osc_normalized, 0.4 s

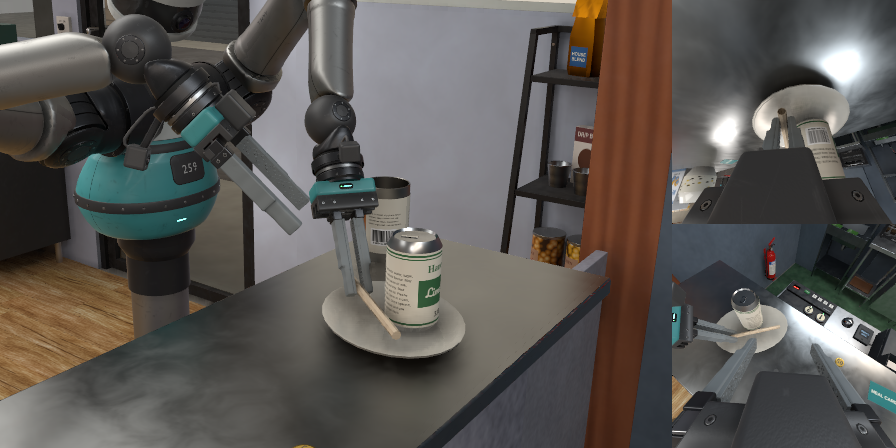R 467 -219 1419, 59 37 -72, 54 -84 1, 80. L 449 -66 1276, 46 -34 -82, 60 80 0, 10. Camera 997 -873 1679, -56 77 -31, 81 59 1

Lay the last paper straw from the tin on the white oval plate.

[0.000, 0.000, 0.000, 0.000, 0.000, 0.000, -1.00, 0.011, 0.000, -0.067, -0.001, -0.012, 0.013, 0.38]
